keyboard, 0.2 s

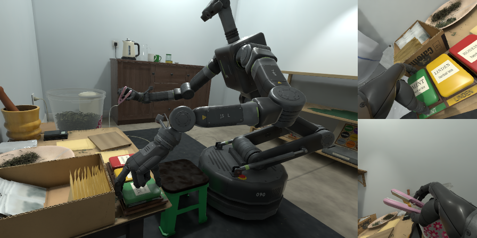R -327 219 1183, -18 19 -96, -79 -61 3, 35, tips 12 21 124, 24 71 125, 7 70 125, -10 41 61, -22 40 56. L -81 337 455, -1 100 -2, 87 2 49, 95, tips 13 10 123, 24 -100 125, 7 -100 125, -10 -43 56, -22 -42 51. Base. Camera 379, 2 28 96, 100 -8 0

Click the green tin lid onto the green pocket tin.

R> x15 L> f2 x15 thumb 1 -2 -1 middle -1 0 -1
